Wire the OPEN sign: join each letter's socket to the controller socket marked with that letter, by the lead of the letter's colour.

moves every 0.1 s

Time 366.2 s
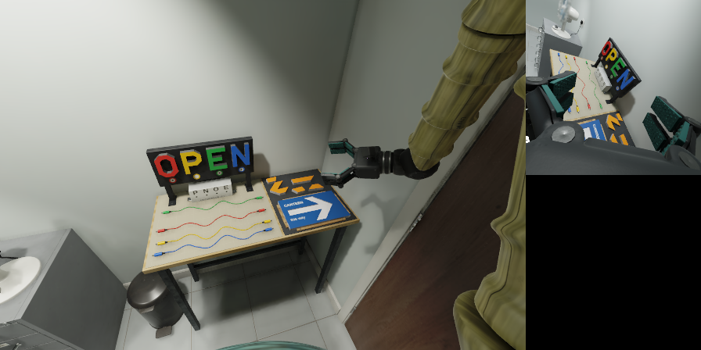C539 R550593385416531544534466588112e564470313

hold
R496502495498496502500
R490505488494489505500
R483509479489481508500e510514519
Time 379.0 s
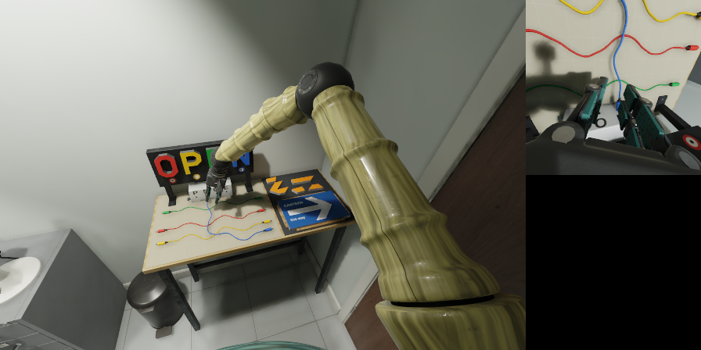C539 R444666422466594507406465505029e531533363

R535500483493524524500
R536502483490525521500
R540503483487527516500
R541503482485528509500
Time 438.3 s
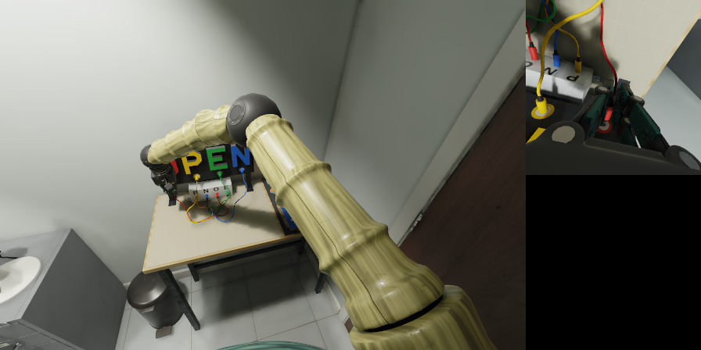C539 R398657423492596528404500474011e495546354

R497500505499501500500
R497500506
R497500506
R498499505
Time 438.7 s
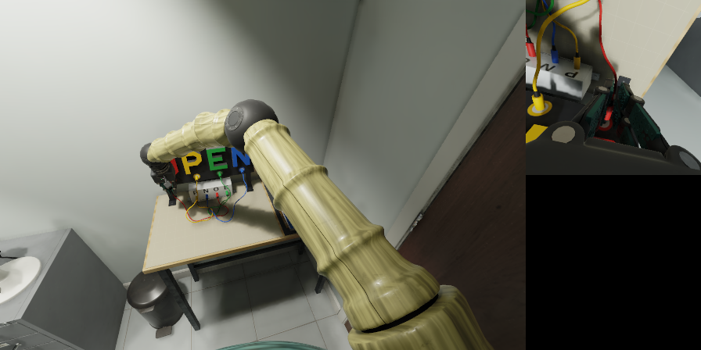C539 R396657426493596527403500475011e494549354

R499499504
R499497504
R499495503
R499493503
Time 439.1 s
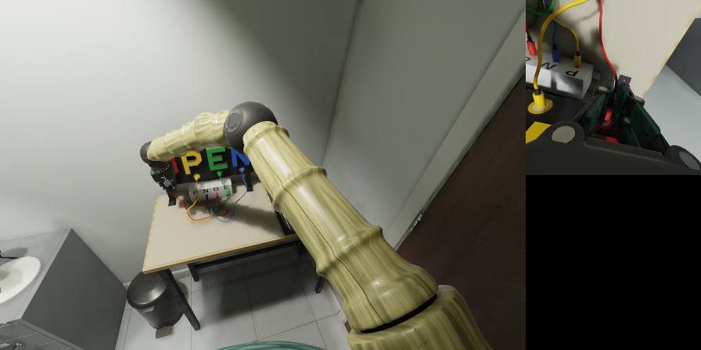C539 R396656427493596526403500475011e493550355

R499491504
R498493506
R498497507
R498500508
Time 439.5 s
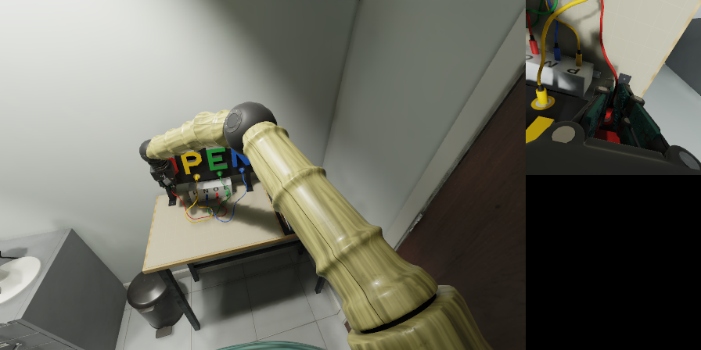C538 R396655428493596526403500475011e493550355

R498500509
R498499508
hold
R499499503
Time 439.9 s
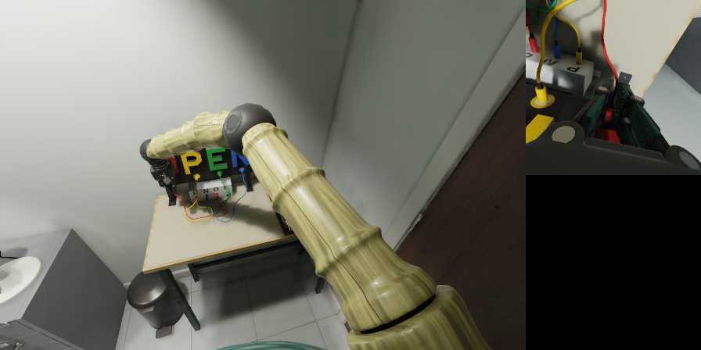C538 R396655428493596526403500475011e492551355

R500500501
R500500499
R500500498
hold
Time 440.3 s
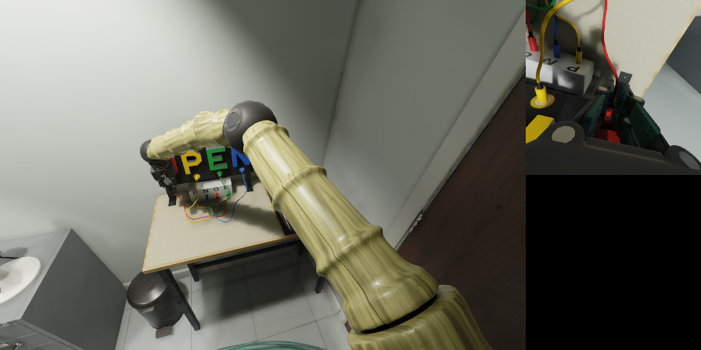C539 R396655428493596527403500475011e493550354

R500499498
hold
hold
R500499498500500499518
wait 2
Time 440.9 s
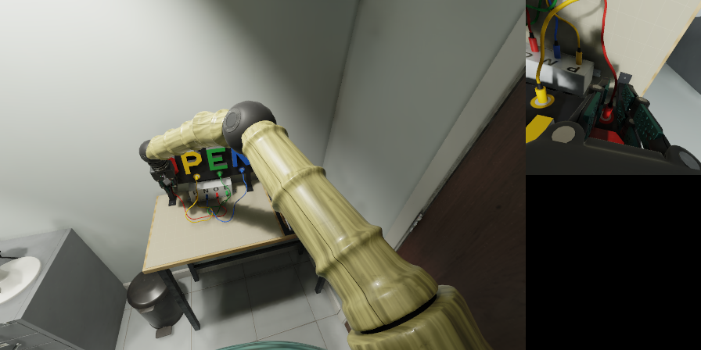C539 R396655428493596527403501475030e493549354

hold
R501495497
R502484490e509485500
R507472480501499501500e516465497
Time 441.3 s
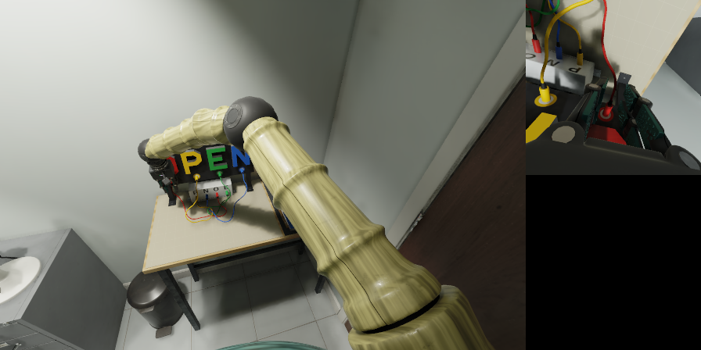C539 R396652425493596527403501475029e494546354

R515463469504496502500e522442490
R525464461507494503500e527430483
R535476456509492503500e527430477
R541487455509491503540
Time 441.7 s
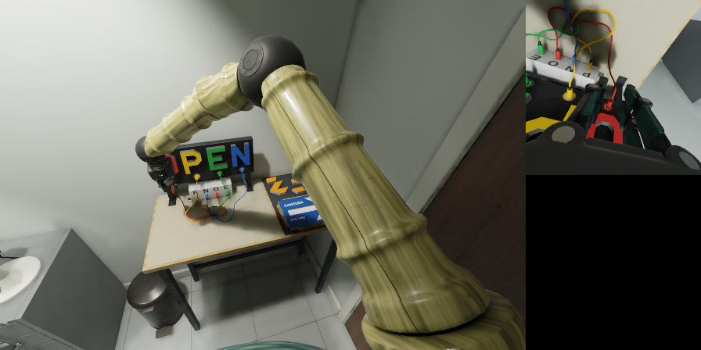C539 R406638410486592537406499467029e504518347

R543492458509492503540e517443469
R541493460508493503540e513452469
R538494461506493502540e517463476
R533494466505495501528e520474485
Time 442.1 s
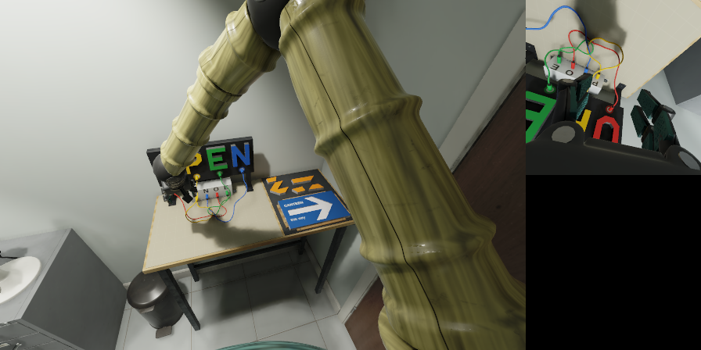C538 R424635392477586546410500456083e511495333

R525494475503497501500e517482491
R515495484
R506498492500499500500
hold
